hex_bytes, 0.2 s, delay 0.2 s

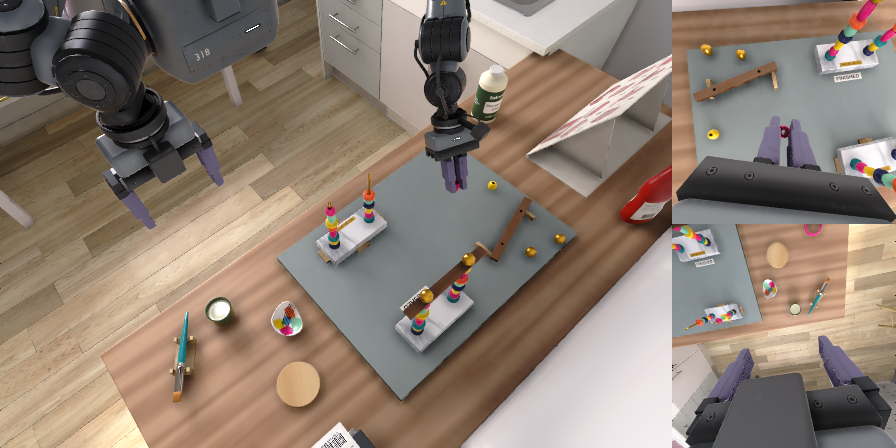R -234 462 350, 0 100 0, -77 0 -64, 94. L 211 755 574, 17 86 -48, -94 0 -34, 15. Base. Camera 894, -5 84 54, 100 6 0

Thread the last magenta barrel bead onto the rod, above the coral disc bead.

80080080080080080000082D9E26807CA80B866DC5800800800
